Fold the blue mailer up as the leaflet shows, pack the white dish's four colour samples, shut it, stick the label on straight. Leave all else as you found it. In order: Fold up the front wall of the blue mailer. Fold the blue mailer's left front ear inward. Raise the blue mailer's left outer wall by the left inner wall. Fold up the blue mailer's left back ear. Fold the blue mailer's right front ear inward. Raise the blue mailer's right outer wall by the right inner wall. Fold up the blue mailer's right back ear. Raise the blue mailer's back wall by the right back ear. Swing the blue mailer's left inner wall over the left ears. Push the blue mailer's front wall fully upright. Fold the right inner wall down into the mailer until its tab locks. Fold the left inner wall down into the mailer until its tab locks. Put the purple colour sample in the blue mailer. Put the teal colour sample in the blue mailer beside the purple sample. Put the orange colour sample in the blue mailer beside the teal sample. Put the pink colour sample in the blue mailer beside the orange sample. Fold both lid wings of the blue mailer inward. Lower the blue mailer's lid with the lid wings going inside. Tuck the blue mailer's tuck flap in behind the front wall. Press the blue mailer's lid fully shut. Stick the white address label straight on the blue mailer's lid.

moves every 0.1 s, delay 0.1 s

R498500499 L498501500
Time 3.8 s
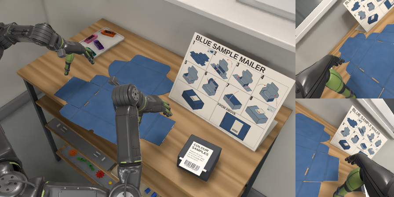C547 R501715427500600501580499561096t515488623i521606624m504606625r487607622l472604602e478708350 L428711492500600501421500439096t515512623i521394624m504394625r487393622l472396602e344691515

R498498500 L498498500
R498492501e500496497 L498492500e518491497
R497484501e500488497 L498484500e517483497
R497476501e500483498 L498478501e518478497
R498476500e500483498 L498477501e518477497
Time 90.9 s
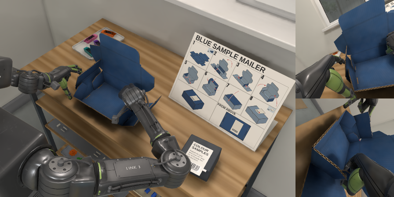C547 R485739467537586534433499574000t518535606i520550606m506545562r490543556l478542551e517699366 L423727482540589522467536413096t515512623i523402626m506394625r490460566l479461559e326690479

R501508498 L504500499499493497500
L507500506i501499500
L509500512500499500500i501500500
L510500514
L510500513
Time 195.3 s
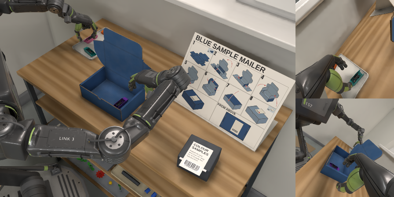C547 R492709453480596517428474565060t515509624i524584625m506584625r490540566l478539560e469681372 L424724561500600500410500456048t515485625i524421626m507422625r490460566l478461560e320680551

hold
hold
L498500499
L498500499
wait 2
L498517499
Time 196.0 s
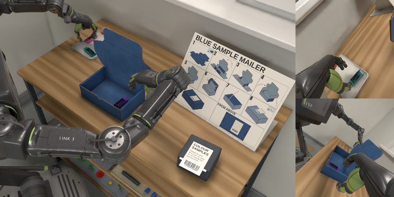C547 R492709452480596517428474565060t515509624i524584625m506584625r490540566l478539560e469681372 L424724561500600500410500456048t515485625i524421626m507422625r490460566l478461560e320680551

L498533499
L498540499
L499537499
L499530499
L499521499
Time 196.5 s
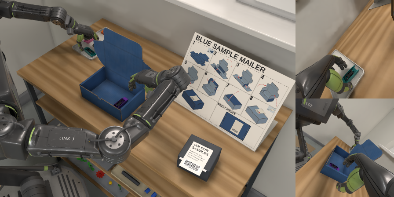C547 R492709453480596517428474565060t515509624i524584625m506584625r490540566l478539560e469681372 L424740561500600499410500456048t515485625i524421626m507422625r490460566l478461560e320682551

L498511499
hold
L497510499t501499500
Lt501499500
L497506499t501498500
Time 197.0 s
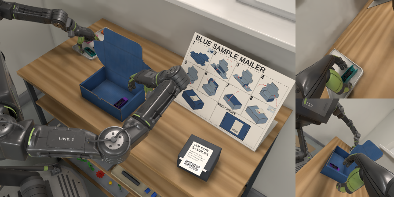C547 R491709452480596517428474564060t515509624i524584625m506584625r490540566l478539560e469681372 L425742561500600499410500456049t514486624i524421626m507422625r490460566l478461560e322683552

L497489499e521504505
L497469499t501498500
R484498501 L498452500
L497453498t500501500
L498470498t500501500
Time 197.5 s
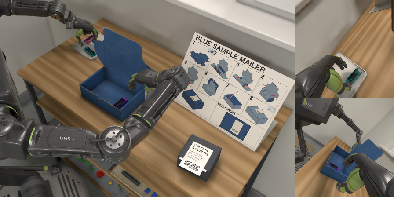C547 R492709453480596517428474565060t515509624i524584625m506584625r490540566l478539560e469681372 L424729561500600499410500456047t515484624i524421626m507422625r490460566l478461560e320680551

L499489499
L499499500
hold
hold
hold
L498517499
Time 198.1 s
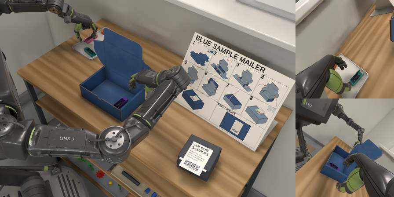C547 R492709453480596517428474565060t515509624i524584625m506584625r490540566l478539560e469681372 L424724561500600499410500456048t515485624i524421626m507422625r490460566l478461560e320679551

L498534499
L499541500
L499537499
L498530499
L498521499
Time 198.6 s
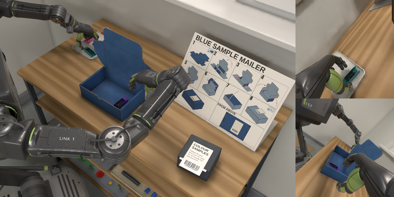C547 R492709453480596517428474565060t515509624i524584625m506584625r490540566l478539560e469681372 L424740561500600499410500456048t515485624i524421626m507422625r490460566l478461560e321682551

L498511499
hold
L498509499
hold
L497506499t501499501
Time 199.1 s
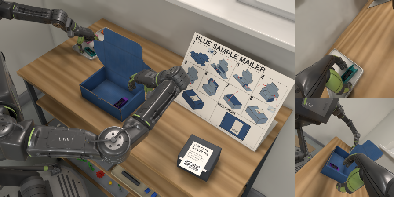C547 R492709452480596517428474564060t515509624i524584625m506584625r490540566l478539560e469681373 L425742561500600499410500456049t514486624i524421626m507422625r490460566l478461560e321683552

L497489499t501498501
L497469499
L498452499
L497453498
L498470498t500501500
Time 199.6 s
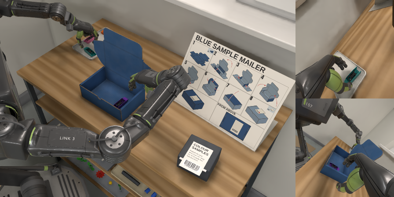C547 R492709453480596517428474565060t515509624i524584625m506584625r490540566l478539560e469681372 L424729561500600499410500456047t515484625i524421626m507422625r490460566l478461560e320680551

hold
hold
hold
L498500499
hold
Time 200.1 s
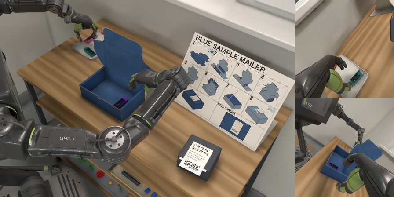C547 R492709453480596517428474565060t515509624i524584625m506584625r490540566l478539560e469681372 L424724561500600499410500456048t515485625i524421626m507422625r490460566l478461560e320680551

L498509499
L499525500
L499537500
L498540499
L498534499
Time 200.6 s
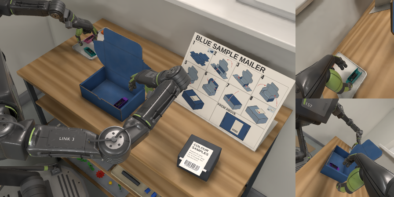C547 R492709452480596517428474565060t515509624i524584625m506584625r490540566l478539560e469681372 L424733561500600499410500456048t515485625i524421626m507422625r490460566l478461560e320681551

L498525499
L499516499
Lt500499500
hold
Lt501498500
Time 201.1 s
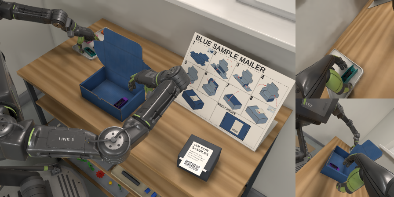C547 R492709452480596517428474564060t515509624i524584625m506584625r490540566l478539560e469681372 L425742561500600500410500456049t514486624i524421626m507422625r490460566l478461560e322683552

L497509499
L497498499
L497479499t502497501e520501505
L498459500e520497505
L497449499t500501500e521499505
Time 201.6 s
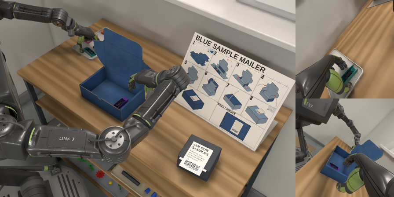C547 R492709453480596517428474564060t515509624i524584625m506584625r490540566l478539560e469681373 L424739561499600499410499456047t515484624i524421626m507422625r490460566l478461560e321682552

L497461497t499501500
L498482498
L499496500
hold
hold
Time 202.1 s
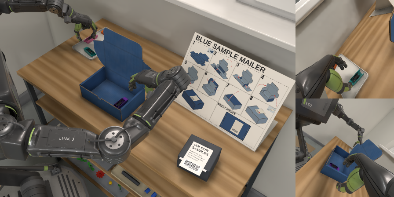C547 R492709452480596517428474565060t515509624i524584625m506584625r490540566l478539560e469681372 L424724560500600500410500456048t515485625i524421626m507422625r490460566l478461560e320679551

hold
L499515500501492500500t500494500i500505500m500504501
L500531501501485500500
L500538500500485500500i500506500m500505500
L499536500500488500500t500497499i500502499m500502499
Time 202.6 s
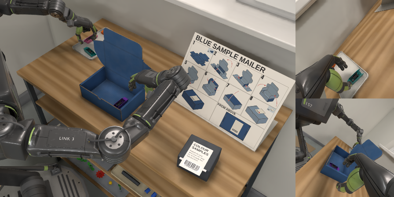C547 R492709452480596517428474565060t515509624i524584625m506584625r490540566l478539560e469681372 L424730561500600500416500446041t515481625i524425626m507425626r490460566l478461560e322681552

L499527500501492500500t501492498i500505499m500504498r500500499l500500499
L499518499t500497500i500502500m500502500r500501500l501500500
L498513499t500493499i500504500m500504500r500500498l501500498
L498511499t500493499i499504500m499504500r500500497l501500497
Lt500503500i500498500m500499500r500500501l500500501
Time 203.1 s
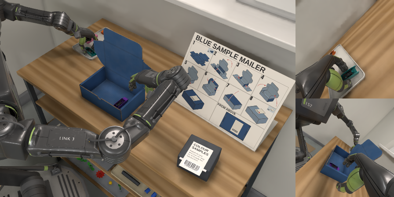C547 R492709452480596517429474565060t515509624i524584625m506584625r490540566l478539560e469681372 L425743561500600500423500436029t515474624i524430625m507430625r490460565l479461559e324684552

L498503499500500500500t500507501m500497501l500500502
Lt500508501
Lt500505501i501497501
Lt500497501i500503501m500504501
Li500504500m500505500
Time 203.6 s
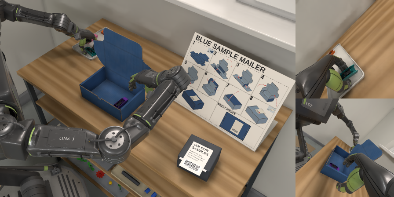C547 R492709452480596517428474565060t515509624i524584625m506584625r490540566l478539560e469681372 L425744561500600500423500437033t515477624i524429625m506430625r490460566l479461560e324685552

Lt500495500i500506500m500505500
L498502499t500493500i500506500m500506500
Li500505500m500505500
Lt500498500i500506500m500506500
Lt500492498i500503499m500502499
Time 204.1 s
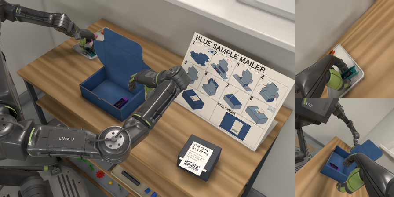C547 R492709452480596517428474564060t515509624i524584625m506584625r490540566l478539560e469681372 L425744561500600500423500437023t515475626i524436626m506436626r490460566l479461560e325685552

Lt501485496i499505498m500504497r500500498l500500498
Lt501478493i499507497m499506496r500500497
Lm499507497r500500497l501500497
Lt502480494i499509497m499508497r500500497
Lm500509497r500500497l501499497
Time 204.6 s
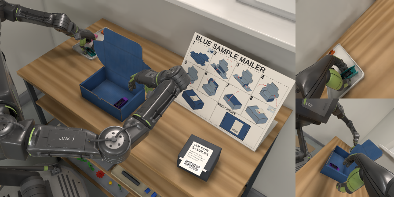C547 R492709452480596517428474565060t515509624i524584625m506584625r490540566l478539560e469681372 L425744561500600500423500437021t515473625i524437625m506437625r490460563l479461557e325685552

Lr500500497
Lr500500497l500500498
Lr500500497l500500498
hold
hold
L498481497500502500500i498509497r499499498l500499498
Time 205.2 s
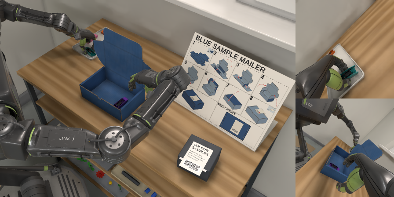C547 R492709452480596517428474565060t515509624i524584625m506584625r490540566l478539560e469681372 L425744561500600500423500437021t515473625i524437625m507437625r491460558l479460553e325685552

L497462493500506499500
L495455486501511498500
L492462479501515499500r500498499l500499499
L490469472500518499500
L489477466500518499500
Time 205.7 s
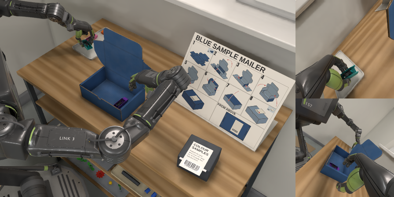C547 R492709452480596517429474565060t515509624i524584625m506584625r490540566l478539560e469681372 L423727554501600501413501452021t515473625i524437625m507437625r490458556l478459551e318679551

L489484462500518499500
L490490460499518499500
L493493458499518498500
L498495457500518498500
L505496458500518499500
